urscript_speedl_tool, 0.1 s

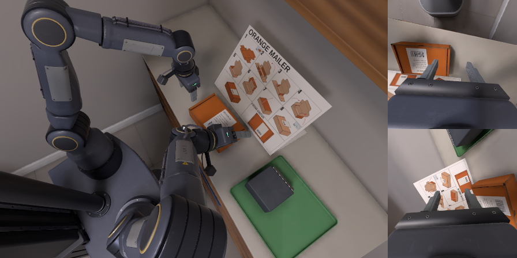R 108 662 257, 77 57 28, -60 80 3, 60. L -64 688 462, 0 100 0, -55 0 84, 70. Base. Camera 865, -6 91 40, 100 6 0

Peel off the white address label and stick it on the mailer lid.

halt
